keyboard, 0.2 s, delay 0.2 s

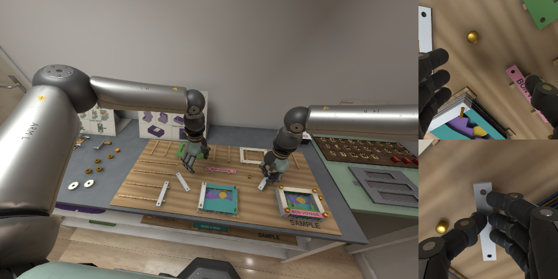R 265 544 343, 1 100 0, 76 0 -64, 0, tips 0 -10 145, 23 7 147, 0 8 146, -23 7 147. L -53 517 398, 0 100 -2, 74 1 67, 79, tips 0 49 145, 23 -48 147, 0 -48 147, -23 -48 147. Base. Camera 603, 0 69 73, 100 0 0

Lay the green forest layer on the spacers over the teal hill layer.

R> a37 r12 s21 q10 x1 L> a6 f6 w33 q11 z3
